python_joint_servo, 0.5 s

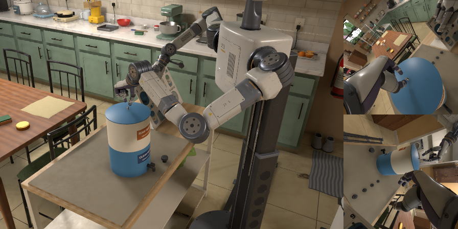R joints 79 114 -110 129 106 -21 -86, 346 -413 1112, 47 -20 -86, 39 92 0, 55, tips 15 11 124, 24 80 125, 6 81 125, -10 41 66, -21 39 59. L joints 54 1 -56 89 48 -75 2, 515 -166 1171, 2 -7 -100, -42 90 -7, 8, tips 15 -31 124, 15 -65 125, 7 -44 65, -10 -42 57, -21 -41 52. Torso joints 918. Base. Camera 722 1020 1776, -29 -82 -49, -95 32 3
right.servo_j([1.376, 1.992, -1.925, 2.245, 1.843, -0.373, -1.496])
right.gripper.move(0.055)
right.move_thumb(0.015, 0.011, 0.124)
right.move_index(0.024, 0.080, 0.125)
right.move_middle(0.006, 0.081, 0.125)
right.move_ring(-0.010, 0.041, 0.066)
right.move_little(-0.021, 0.039, 0.059)
left.servo_j([0.942, 0.011, -0.972, 1.558, 0.830, -1.309, 0.036])
left.gripper.move(0.008)
left.move_thumb(0.015, -0.031, 0.124)
left.move_index(0.015, -0.065, 0.125)
left.move_middle(0.007, -0.044, 0.065)
left.move_ring(-0.010, -0.042, 0.057)
left.move_little(-0.021, -0.041, 0.052)
torso.move(0.918)
base.move(0.000, 0.000, 0.000)

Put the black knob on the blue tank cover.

right.servo_j([1.192, 1.641, -2.006, 2.192, 1.585, -0.297, -1.071])
right.gripper.move(0.040)
right.move_thumb(0.015, 0.020, 0.124)
right.move_index(0.024, 0.076, 0.125)
right.move_middle(0.006, 0.076, 0.125)
left.servo_j([0.838, 0.258, -0.970, 1.904, 0.705, -1.240, 0.011])
left.gripper.move(0.013)
left.move_thumb(0.015, -0.028, 0.124)
left.move_index(0.015, -0.067, 0.125)
left.move_middle(0.006, -0.044, 0.072)
left.move_ring(-0.010, -0.041, 0.063)
left.move_little(-0.021, -0.039, 0.059)
